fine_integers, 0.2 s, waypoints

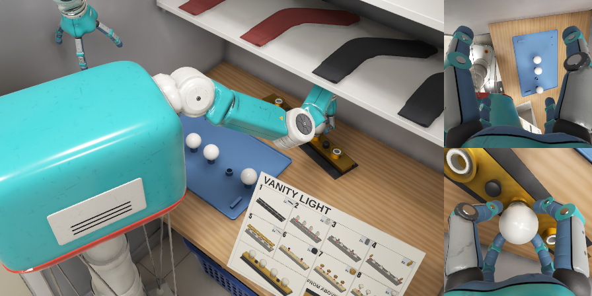R 68 -781 93, 1 3 -100, 100 5 1, 55, tips 0 -34 123, 34 0 123, 0 34 123, -34 0 123. L 272 -140 510, 32 -19 -93, 78 -50 37, 126, tips 0 73 123, 73 0 123, 0 -73 123, -73 0 123. Base. Camera -698 70 1157, 58 -36 -73, -51 -86 2
6759,-78132,9292,-21544,-22637,-421,5529,0,-3438,12315,3394,0,12326,0,3430,12300,-3421,0,12301,27186,-14033,51023,24585,13461,2788,12610,0,7273,12312,7280,0,12308,0,-7279,12308,-7279,0,12308,0,0,0

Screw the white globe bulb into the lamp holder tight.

6797,-78144,9281,-15972,-27037,-540,5553,0,-3365,12316,3409,0,12324,0,3382,12300,-3440,0,12299,27206,-14043,51018,24591,13466,2768,12610,0,7273,12311,7281,0,12308,0,-7279,12308,-7279,0,12308,0,-3,4
